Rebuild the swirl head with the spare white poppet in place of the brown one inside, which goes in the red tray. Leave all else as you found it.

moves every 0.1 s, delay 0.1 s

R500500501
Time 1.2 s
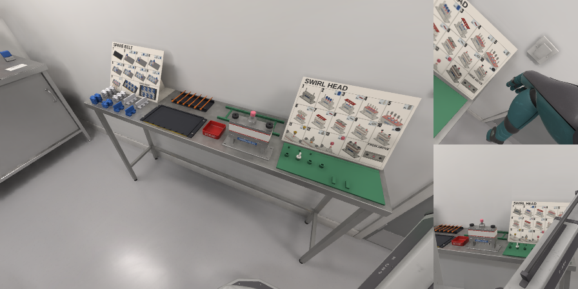C545 R682595351500600500538500592093t515490622i521603619m504605623r487605619l472601598e657557311 E524545

R500500501 E490500
E465498
E432497
E402496
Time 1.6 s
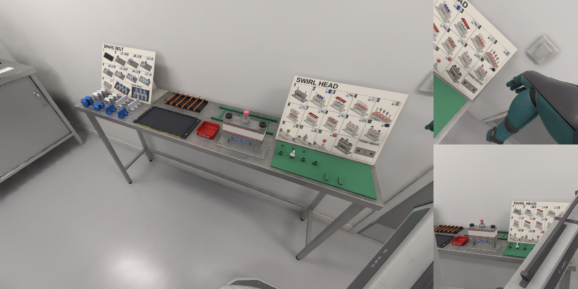C545 R668595370500600500528500596093t515490622i521603619m504605623r487605619l472601598e647557327 E517544

E388495
E394495
E419496
hold
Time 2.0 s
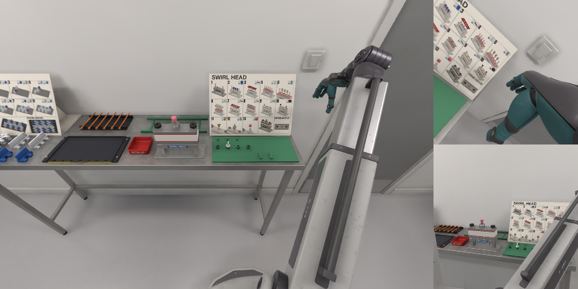C544 R593595426500600500485500599093t515490622i521603619m504605623r487605619l472601598e593557379 E492543

hold
hold
hold
hold
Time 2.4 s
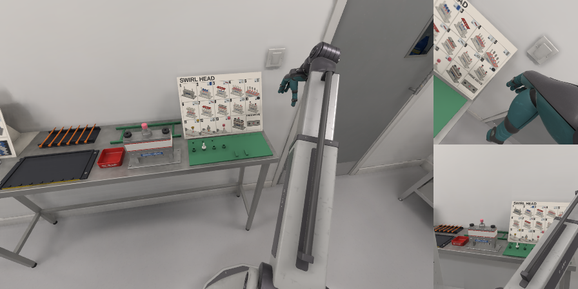C543 R578595432500600500477500597093t515490622i521603619m504605623r487605619l472601598e581557385 E488543

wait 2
R500499501
R500495501e501495500
R500489500e500489500
R500483500e500482500
R500478501e500477500
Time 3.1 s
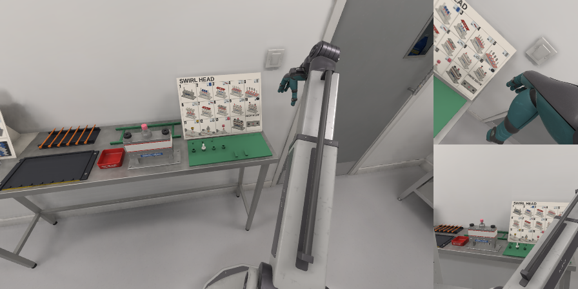C544 R578595432500600500477500597093t515490622i521603619m504605623r487605619l472601598e581556385 E488543

R500473501e500473501
R500468501e500469501
R500470501e500471501
R499477501e499476500
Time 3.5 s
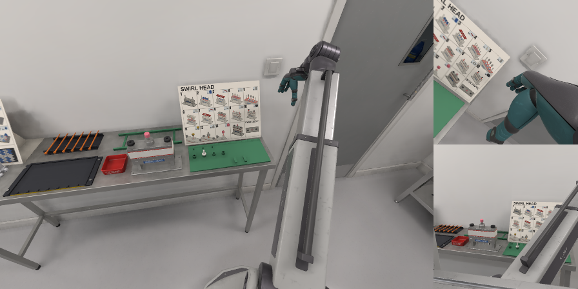C543 R578594432500600500477500597093t515490622i521603619m504605623r487605619l472601598e581554385 E488543

R499479501e500478500
R500478501e499477500
R500476500e500476500
R500476500e500476500
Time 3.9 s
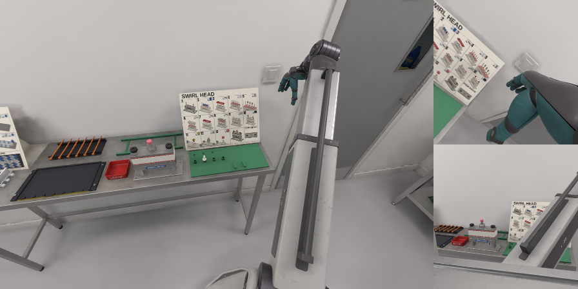C543 R578594432500600500477500597093t515490622i521603619m504605623r487605619l472601598e581555385 E488543

R500476501e500476500
R500480501e500480501
R500480501e499479500
R500478501e500478500
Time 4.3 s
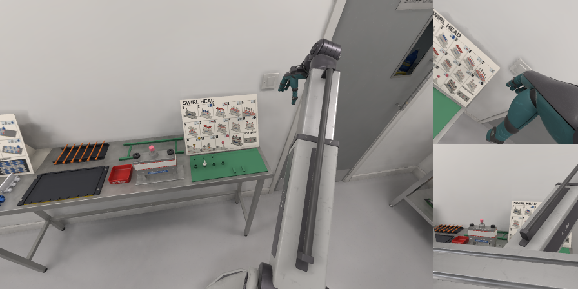C544 R578594432500600500477500597093t515490622i521603619m504605623r487605619l472601598e581555385 E488543

R500480501e499480501
R499485501e500484500
R499490501e499489500
hold
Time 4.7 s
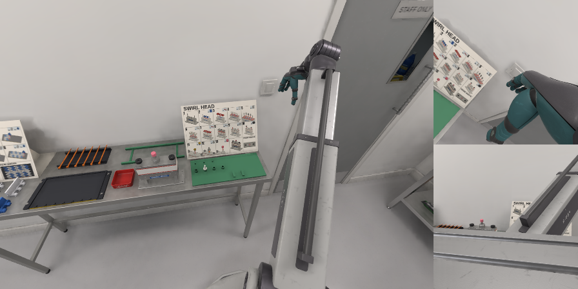C543 R578595432500600500477500597093t515490622i521603619m504605623r487605619l472601598e581557385 E488543

hold
hold
hold
hold
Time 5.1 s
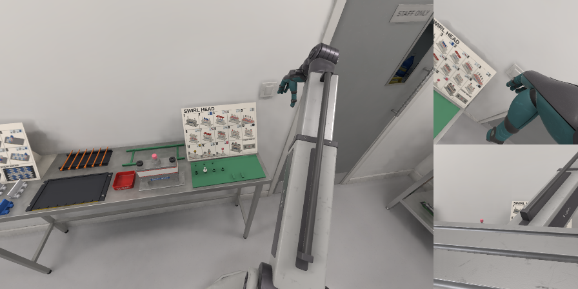C543 R578596432500600500477500597093t515490622i521603619m504605623r487605619l472601598e581558385 E488543

B500501500
B498506500
B495515500
B492526500
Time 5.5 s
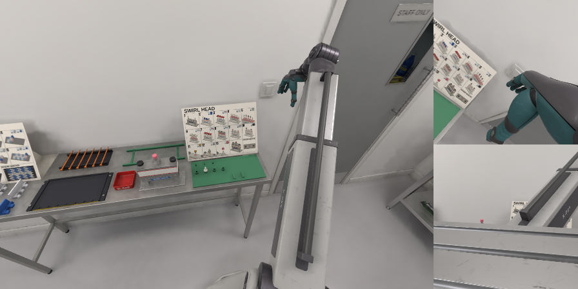C544 R578596432500600500477500597093t515490622i521603619m504605623r487605619l472601598e580558384 E488543

B489535500
B487543501
B485549501
B484553500
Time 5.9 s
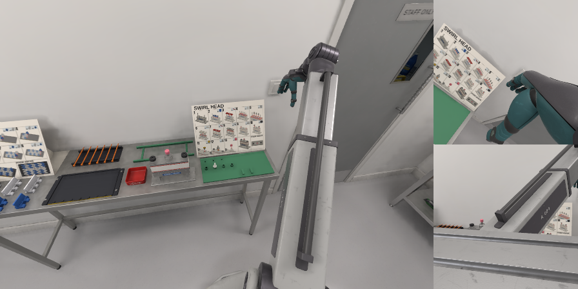C544 R578596432500600500477500597093t515490622i521603619m504605623r487605619l472601598e580558385 E488543

B483555500
B483555501
B484553501
B485548500
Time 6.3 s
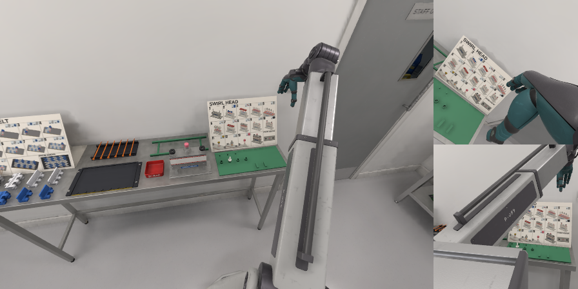C543 R578596432500600500477500597093t515490622i521603619m504605623r487605619l472601598e581558385 E488543

B487541500
B490531500
B493522500
B497511500
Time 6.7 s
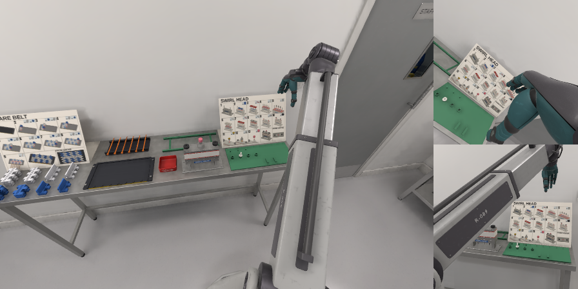C543 R578596432500600500477500597093t515490622i521603619m504605623r487605619l472601598e582558385 E488543

hold
R502501502
hold
hold
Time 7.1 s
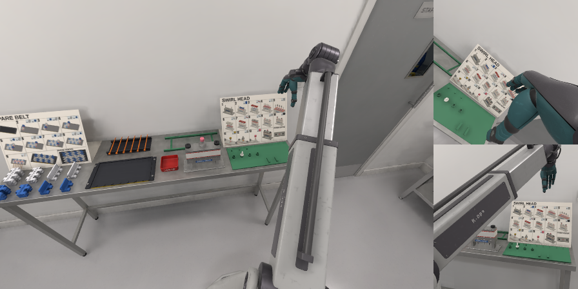C544 R578596432500600500477500597093t515490622i521603619m504605623r487605619l472601598e581558385 E488543

hold
hold
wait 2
Ri501500500r500490503l500497501
Ri502500500m501500500r500466500l501481506
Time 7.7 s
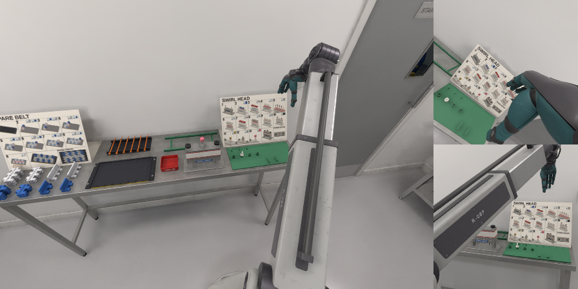C543 R578596432500600500477500597093t515490622i521603619m504605623r487603620l472601599e581558385 E488543

Ri502500500m502500500r502439482l505453501
Rm502500500r504441460l509440479
Rr505466464l509454470
Rr503489479l506479476
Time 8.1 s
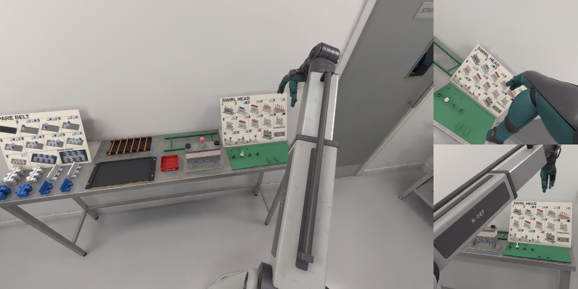C543 R578596432500600500477500597093t515490622i523603619m506605623r491535589l479538585e581558385 E488543

Rr500497494l502495489
Rt500501500m500499500r500498494l502498493
R494503499t500504500i500497501m500496500
R485506498500501500500t500508500i500494502m500493500r500499496
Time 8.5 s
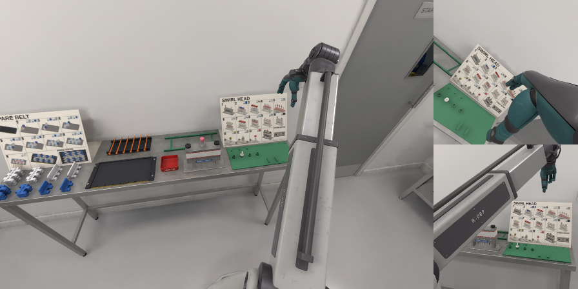C543 R578596432500600500477500597093t515491622i523603619m506604623r491532581l481532573e580558384 E488543

R473511495500502500500t500510500i500491503m500490500
R463516493500503500500t500510500i500492502m500489500
R452521490500504500500t500511500i500491502m500489500
R444524488500504500500t500511500i500491501m500489500
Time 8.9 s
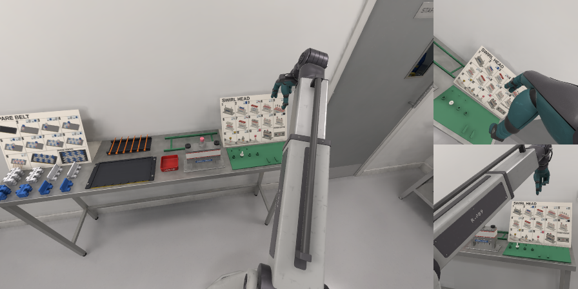C543 R566601429500600500481500598076t515502622i523593622m506592623r491531579l482532571e567564380 E488543

R439526487500504500500t500510500i500490501m500489500
R438527487500504500500t500507500i500490500m500495500
R439526487500505500500t500505500i500495500m500495500
R439526487500505501500t500504500i500497500
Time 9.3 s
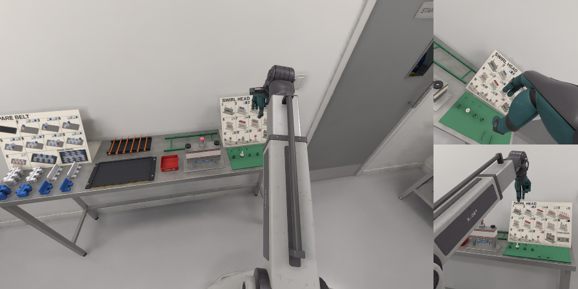C543 R541612423501600501487500599052t515514622i523581623m506582623r491531579l482532571e544574372 E488543

R439526487500504501500t500497500
R440526487499504501500t500495500i501500500
R444524488499504500500t500499500i500498500
R451521490500503500500i500500499m500499500
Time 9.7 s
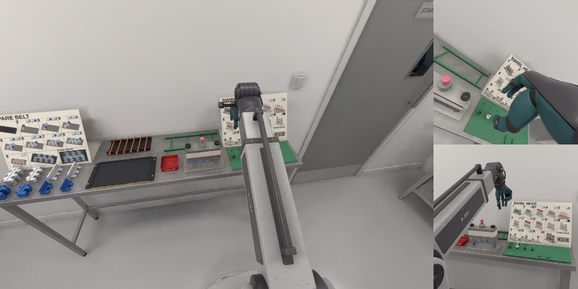C543 R516623417500600500494500600052t515512622i524580623m506579623r491531579l482532571e522583366 E488543

R462517492500502501500t500510499i500496500m500494499r500500497l501500498
R473512495500502501500t500502500i500499500m500499500r500500499l500501500
R485507498t500503499i500498500m500499499
Rt500499500i500501500m500503500r500500501
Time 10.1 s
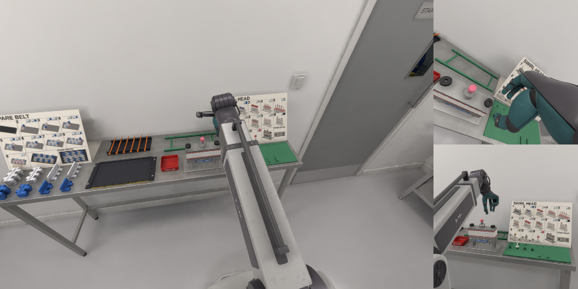C543 R501629414500600500498500600044t515518622i524577623m506576623r491531577l482532570e512588363 E488543

R500500500t500499500
hold
Rt499500500i500499500
R501503503500508500500t500503500i500498500m500499500r500500499
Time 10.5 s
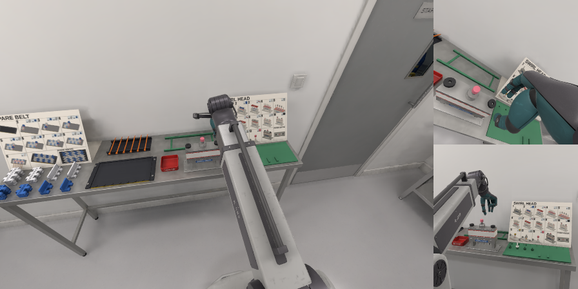C543 R500630413500600500498500600046t515517622i524578623m506578623r491531578l482533570e512588363 E488543

R501507505500519500500t500500501i500499500m500501500
R501510507500529500500t500499500m500499500
R501512507500534500500t500499500
R501513508500536500500
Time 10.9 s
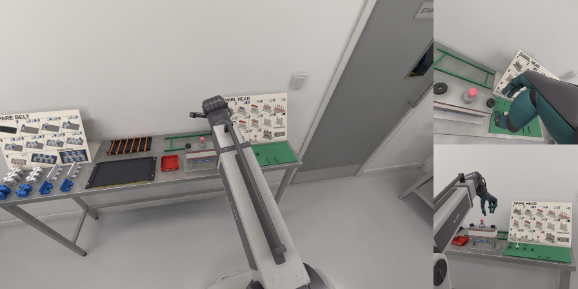C543 R501632415500600500527500596045t515518622i524576623m506578623r492531578l482533570e504591366 E488543

R502513508500536500500
R502513508500536499500
R502513508500536499500
R502513508499537500500
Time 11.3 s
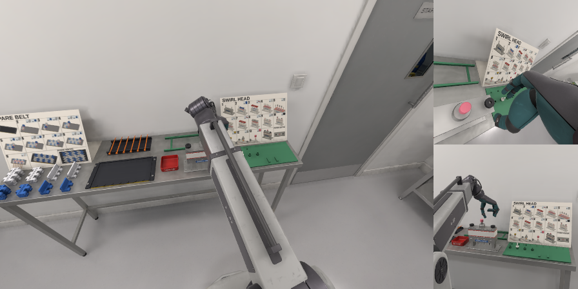C543 R501639418500600501576500565044t515518622i524577623m506577623r492531578l482533570e493595375 E488543

R502513508499537500500
R501513508499537500500
R502513508499536499500
R502514507499533500500
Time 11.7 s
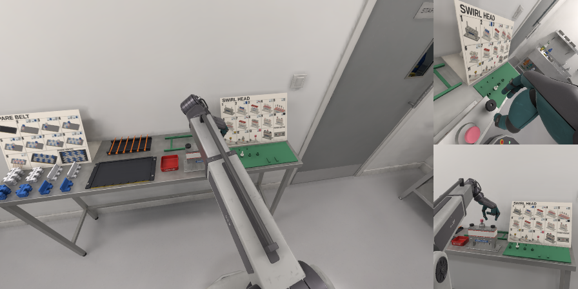C543 R501643421499600500597501524044t515518622i524577623m506577623r492531578l482533570e485599390 E488543

R502516506500527500500
R502517504500519500500
R501517503499511500500
R501516502499505500500
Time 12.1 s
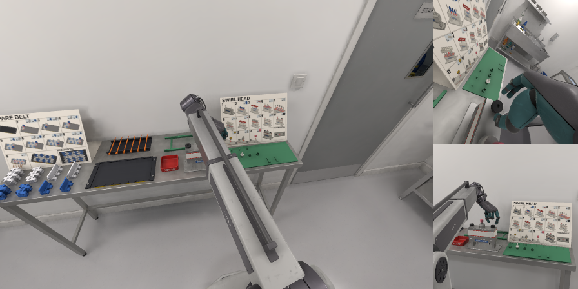C544 R502651423500600500599500489044t515518622i524577623m506577623r492531578l482533570e484604399 E488543

R501515501
R501510500
R501505500
R501501501
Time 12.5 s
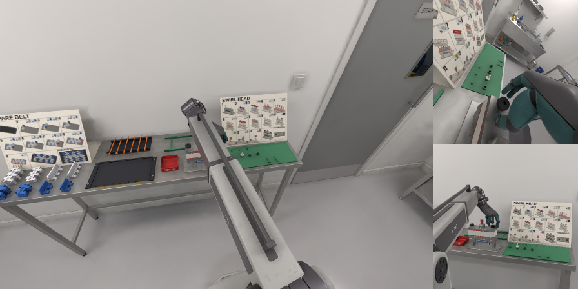C544 R502655423500600500599500487044t515518622i524577623m506577623r492531578l482533570e484608400 E488543

hold
hold
hold
R501500500500501500500t500502500i500498500m500498500
R502500499t500505500i500495500m500496500
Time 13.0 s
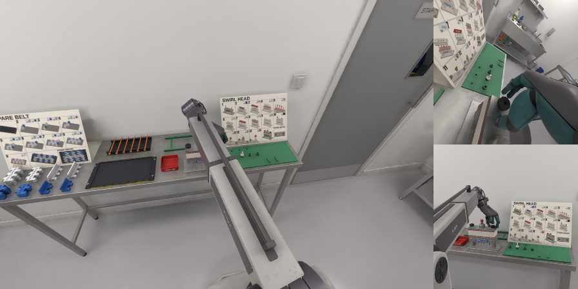C544 R502655423500600500599500487043t515518622i524576623m506577623r492531578l482533570e484608400 E488543

Rm500496500
Rt500505500i500496500m500496500
Rt500504500i500496500m500496500
Rt500504500i500496500m500496500
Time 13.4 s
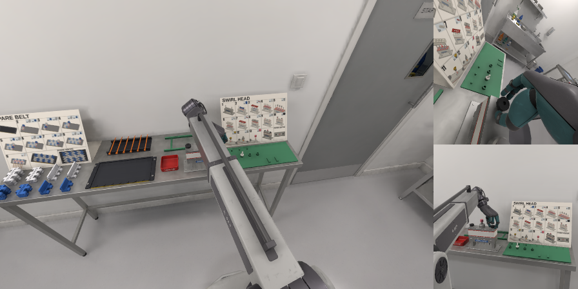C544 R502655422500600500599500487032t515524622i524570623m506571622r492531578l482533570e484608399 E488543

Rt500504500i500496500m500496500
Rt500505500i500496500m500496500
Rt500500499i500496500m500496500
Rt500499500i500495500m500496501
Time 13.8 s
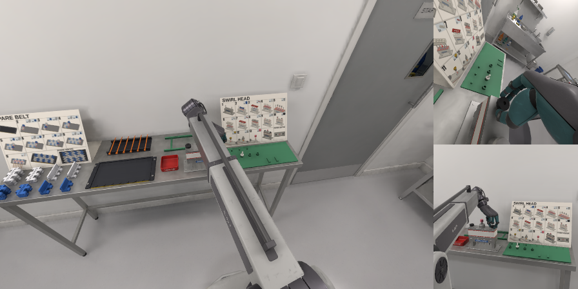C544 R502655422500600500599500487025t515526622i524566623m506566623r492531578l482533570e484608399 E488543

Rt500501500i500499500m500501500
Rt501511498i499497499m500498499r500499499l501500499
Rt502519494i499493498m500494497r500499496l501499496
R501500501500497500500t502523492i498489497m500490496l502499496
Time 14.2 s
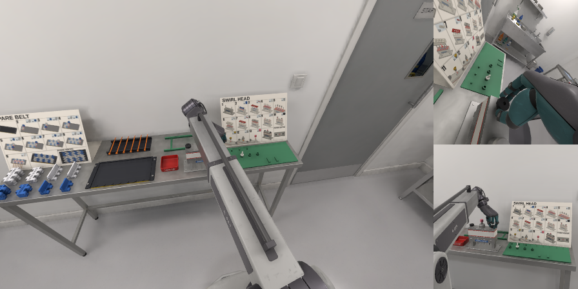C544 R502655422500600500599500487023t515528622i524565623m506566623r492531577l482532569e484608399 E488543

R501500501500481500500t502521492r500499496l502499496
R501499500500463500500i498489497m500490496r500499496l502500496
R501499500500454500500r500499496l501499496
R501499500500452500500r500499496l501499496
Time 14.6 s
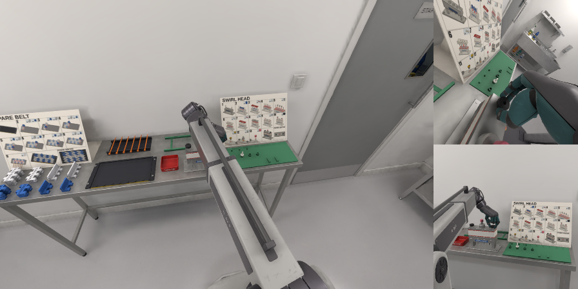C544 R502655423500600499596500529021t516529622i523565623m506565622r492530572l483531563e487608388 E488543

R501499500500452500500t500521493r500499496l500499496
R501499500501452500500r500499496
R501499500501452501500r500499496l500500498
R501499499501452501500r500500496l501501498
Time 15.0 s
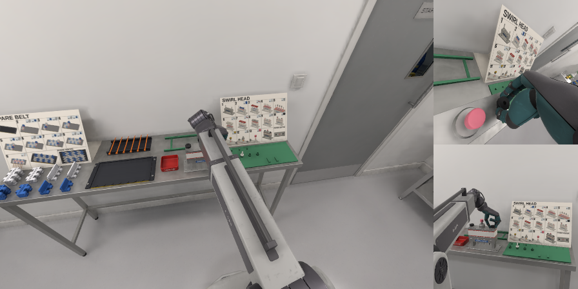C543 R502655423500600499555500583021t516529622i523565623m506565622r492528568l483530559e499608374 E488543

R501499500501452501500
R501499500500453501500
R501499500500453501500t499519493i499488497r500500497
R501499500501455501500t499515495i499491498m500492497r500500498
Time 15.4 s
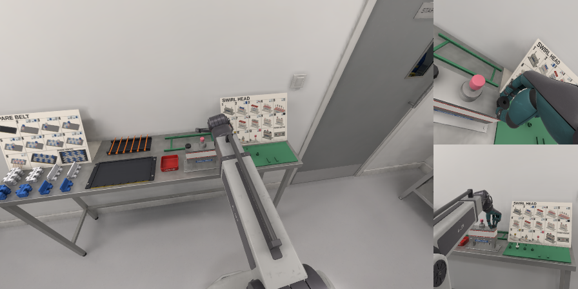C544 R502655422501600499490501600021t516530622i524565623m506566622r492529566l484531557e514608371 E488543

R501499500501471501500t500505498i499497499m500497499r500500499
Rt501500500i499500500m500500499r500500501
R501499500500498501500t500499500i500501500m500501500
Rt500499500
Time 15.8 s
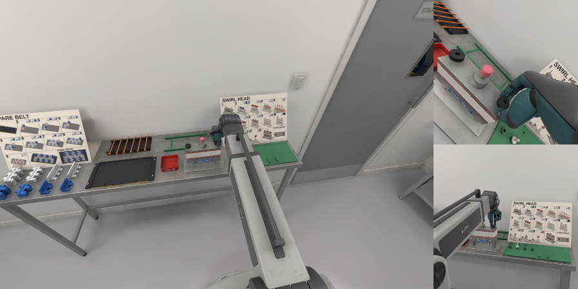C544 R502655422500600501465499594025t517528622i524568623m506568623r492529566l484531557e520609373 E488543

Rt500499500i500501500m500501500
Rt500497500i499502500m500502500
Rt499493500i499506500m500506500r500500503l500499503
Ri500506500l499500505
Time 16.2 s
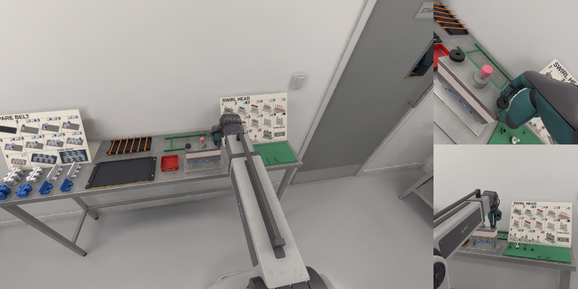C543 R502655422500600501465499594034t516524622i523572623m506572623r492528568l484530559e520609373 E488543

Rt499496500i500503500m500503500r499503506l499501507
R500500501r499502506l499501508
Rr499502506l500500504
Rr500501504l500500502
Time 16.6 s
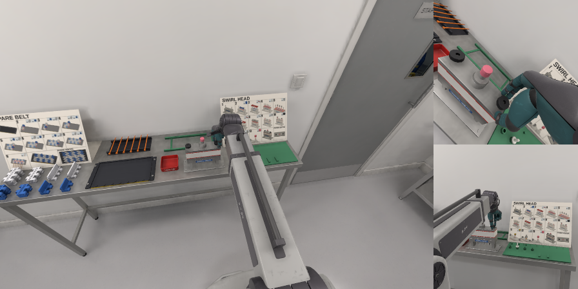C543 R502655422500600501465499594038t516521622i523574623m506574623r491531575l482531566e520609373 E488543

Rl500501502
Rr500500502l500501505
hold
Rl500501502
R501500503l500501501
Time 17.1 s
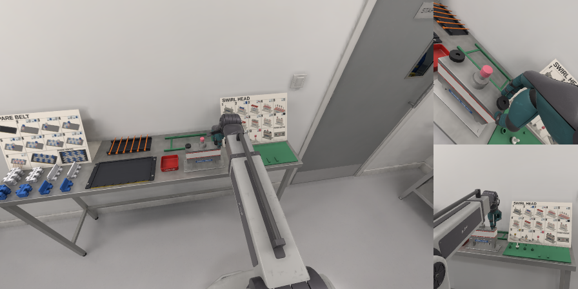C543 R502655422500600501465499594038t516521622i523574623m506574623r491531579l482532570e520609373 E488543

R503501513
R505501523499500500500l500500501
R504501526
R500500523
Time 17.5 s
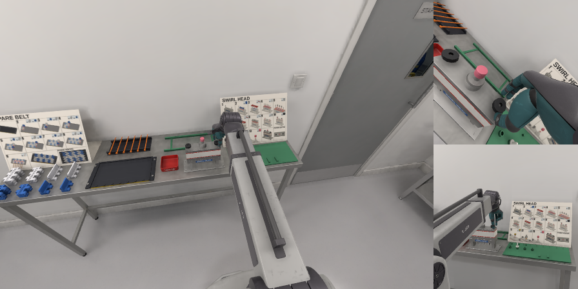C543 R503655428500600499465500594044t515515623i523574623m506574623r491531579l482532570e521608381 E488543

R492500518t501509499
R486500512t503510499
R482500504t504509499
R481501496t506506499
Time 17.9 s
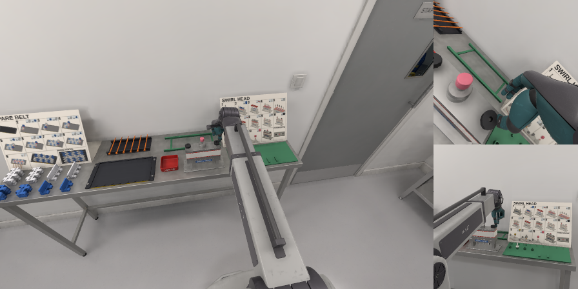C544 R500655434500600499465500594037t511522622i523574623m506574623r491531579l482532570e517608385 E488543

R485501489t506501500
R492501484t506498501
R500500483t502496501
R507500484t501493502
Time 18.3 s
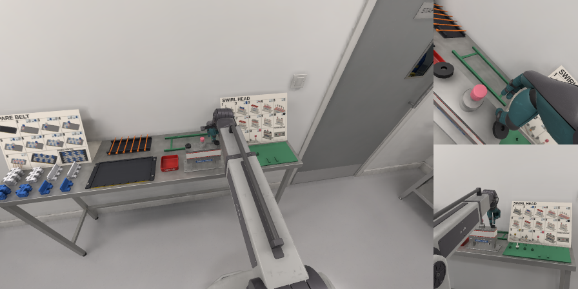C543 R495655429500600500465500594033t518527621i523574623m506574623r491531579l482532570e514608380 E488543

R514500490t499494501
R518500497t497493501
R519500505t494493501
R518500512t490495501
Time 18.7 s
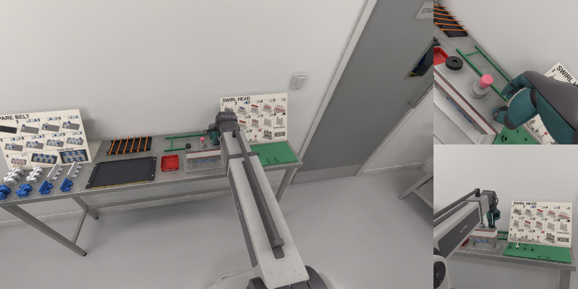C543 R500655426499600500465500594039t525521622i523574623m506574623r491531579l482532570e519608378 E488543

R512500518t488501500
R503501521t489508499
R493501519t494511498
R486500513t499511498
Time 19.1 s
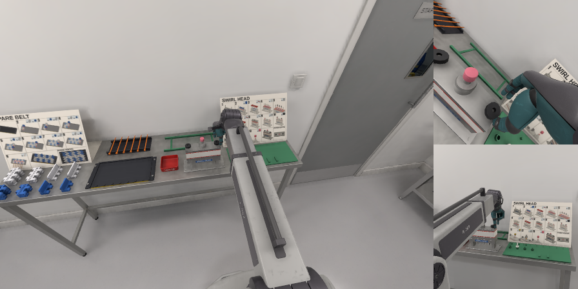C543 R503655432500600499465500594044t510515623i523574623m506574623r491531579l482532570e520608384 E488543

R483499504t502508499
R483500497t505506499
R486500490t506501500
R492500485t507497501
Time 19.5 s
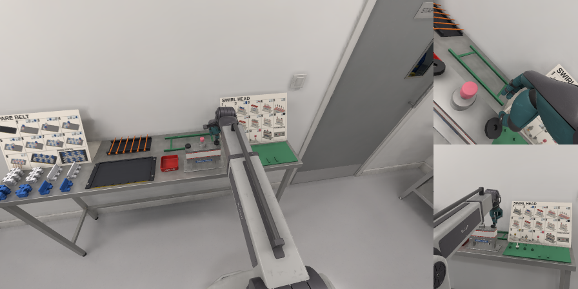C544 R496655433500600500465500594031t509528620i523574623m506574623r491531579l482532570e515608384 E488543

R500500483t506494502
R507501484t505491502
R515501489t502489503
R520501495t498489502
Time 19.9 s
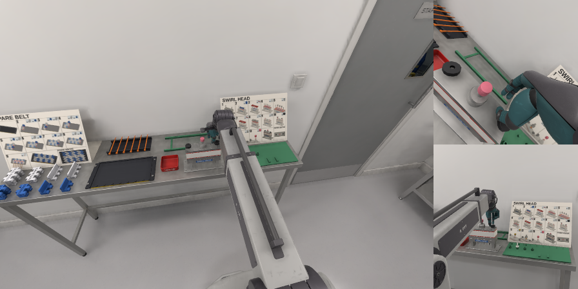C543 R497654427500600500465500594031t520528620i523574623m506574623r491531579l482532570e516608378 E488543

R520501504t495490502
R518501512t490492501
R511501518t489499500
R503500520t489507499
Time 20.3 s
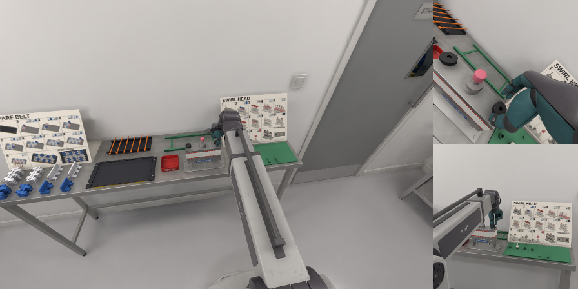C543 R503655429500600500465500594049t520510623i523574623m506574623r491531579l482532570e521608381 E488543

R494500518t493510499
R487500513t498511499
R483500505t502509499
R482500497t505507499
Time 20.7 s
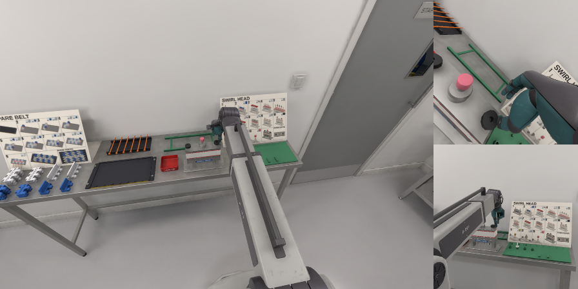C544 R500655434500600499465500594041t507518622i523574623m506574623r491531579l482532570e517608385 E488543

R486500489t507505499
R492501484t508500500
R500501482t508495502
R507501484t506491503
